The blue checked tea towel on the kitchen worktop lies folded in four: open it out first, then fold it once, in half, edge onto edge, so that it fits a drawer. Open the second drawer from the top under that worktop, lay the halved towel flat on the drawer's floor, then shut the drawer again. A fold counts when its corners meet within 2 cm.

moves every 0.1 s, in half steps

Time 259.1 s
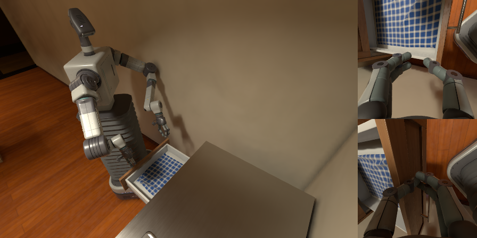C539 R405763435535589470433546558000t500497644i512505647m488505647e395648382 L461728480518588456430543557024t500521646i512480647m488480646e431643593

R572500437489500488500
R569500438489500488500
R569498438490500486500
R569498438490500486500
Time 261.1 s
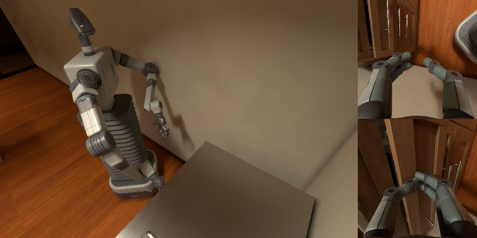C539 R473763375558564450452577542000t500500643i512503646m488503646e403640381 L461728480518588456430543557024t500521646i512480647m488480646e431643593

R533496471t500500501i500497499m500497499
R523496479497500498500t500499501i500498499m500498499
R517496485
Rt500499500
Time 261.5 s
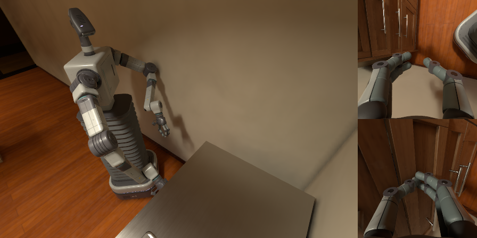C539 R479763370559562448453579540000t500498644i512504647m488504647e404642382 L461728480518588456430543557024t500521646i512480647m488480646e431643593

Ri500497499
R498496503t500502499i500496498m500496498
Rt500504498i500495498m500495498
Rt500502499i500496498m500497498
Rt500499501i500499500m500499500
hold
Rm500499500
Rt500498500i500500499m500500499
hold
Rt500499500
Rt500501500i500498500m500498500
R491494506t500497501i500501501m500502501 Lt500505500i500496500m500496501
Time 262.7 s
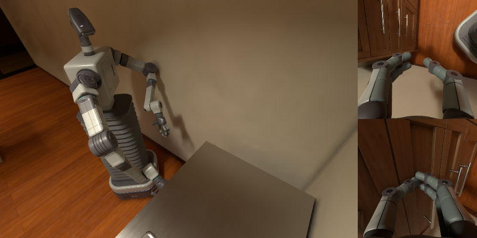C539 R479763370559562449453578540000t500497644i512504646m488504646e404642382 L461728480518588456430543557024t500521646i512480647m488480646e431643593

R474486521t500478507i500524507m500524507 Lt500510500i500490500m500490501
R456476538t500443507i500548506m500546506 Lt500515500i500485500m500485500
R443468547t500441502i500559499m500561499 Lt500517500i500483500m500483500
R438464548t500454495i500547494m500546495 Lt500518500i500482500m500482500
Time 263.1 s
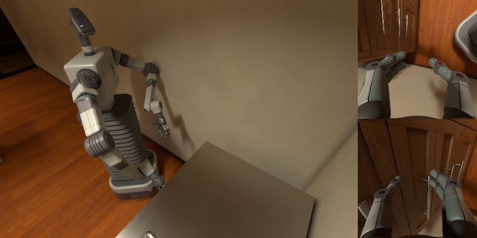C539 R471759377559562449453578541079t500450653i512546653m488545654e402638379 L461728480518588456430543557052t500536646i512466647m488466647e431643593

R436462547502500501500t500473492i500529493m500529493e484474477 Lt500518500i500481500m500481500
R438460543t500487495i500513496e484470477 Lt500518499i500481499m500481499
R437456542503500502500 Lt500518499i500481499m500482499
R436456539502500504500 Lt500518500i500483500m500483500
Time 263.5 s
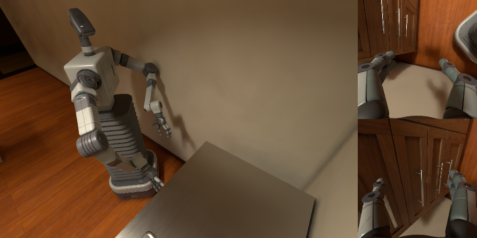C539 R458752386558564450452577542126t500425645i512573647m488573647e397633374 L461728480518588456430543557098t500558645i512443647m488443647e431643593

R435454541502500504500t500501500 Lt500516500i500486500m500486500
R435454541503500502500t500501500 Li500490500m500490500
R436456539503500502500 Li500494500m500493500
R445462533502500504500 Lt500502500i500497500
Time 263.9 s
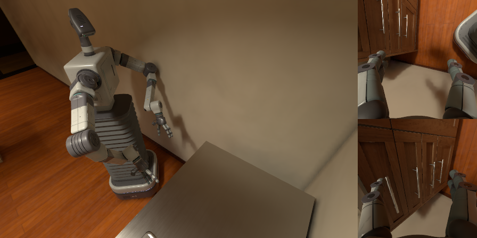C539 R445743394557566451450575544126t500425645i512574647m488574647e392627370 L461728480518588456430543557126t500574645i512427647m488427647e431643593

R471476519 Lm500499500
hold
R499498502
hold
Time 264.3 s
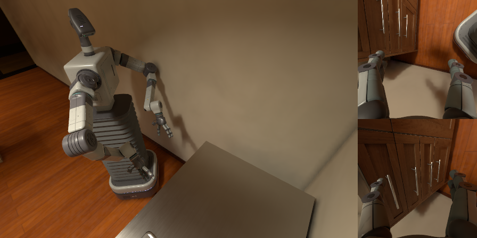C539 R442740396556567452449574544126t500425645i512574647m488574647e390626369 L461728480518588456430543557126t500575645i512426647m488426647e431643593

hold
hold
L497496501
hold
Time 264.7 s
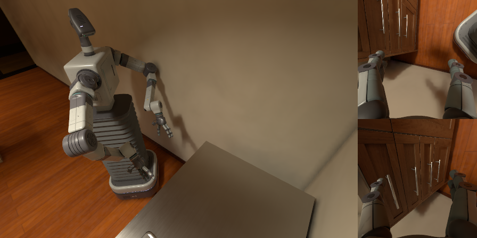C539 R441740396556567452449574544126t500425645i512574647m488574647e390626369 L461728480518588456430543557126t500575645i512426647m488426647e431643593

hold
hold
hold
hold
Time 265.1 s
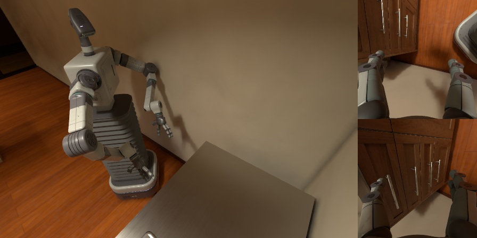C539 R441740396556567452449574544126t500425645i512574647m488574647e390626369 L461728480518588456430543557126t500575645i512426647m488426647e431643593

done
